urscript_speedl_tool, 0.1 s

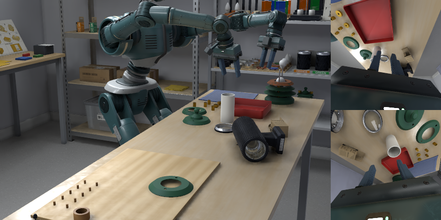R 262 340 1792, 23 95 22, -71 1 71, 60. L 433 334 1939, -26 94 -23, 67 1 -74, 28. Base. Camera 1311, 0 27 96, 100 1 0

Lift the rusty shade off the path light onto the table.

speedl(in_tool([-0.022, -0.005, 0.009, 0.08, -0.04, 0.23]), a=5) # right
rq_move(115) # right
speedl(in_tool([0.016, 0.028, -0.003, 0.06, -0.05, 0.16]), a=5) # left
rq_move(190) # left
set_base([0.000, 0.000, 0.00])
